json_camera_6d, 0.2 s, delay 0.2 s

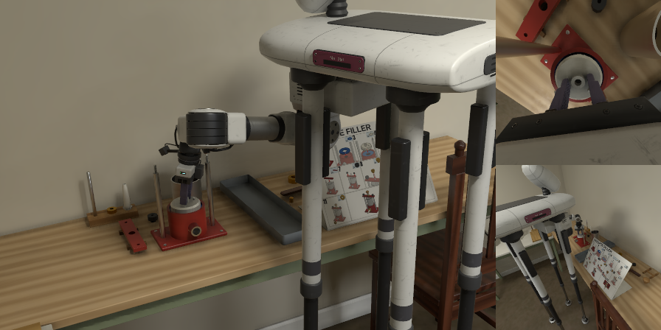R -189 99 1811, -12 91 40, 18 -38 91, 33. Base. Camera 894, -5 -92 -38
{"arm": {"position": [-0.189, 0.099, 1.811], "rotation": [-0.975, -0.183, 0.122, 0.184, -0.378, 0.907], "gripper": 0.033}, "base": [0.000, 0.000, 0.000]}

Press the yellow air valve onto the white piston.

{"arm": {"position": [-0.194, 0.058, 1.804], "rotation": [-0.973, -0.179, 0.145, 0.202, -0.368, 0.907], "gripper": 0.033}, "base": [0.000, 0.000, 0.000]}
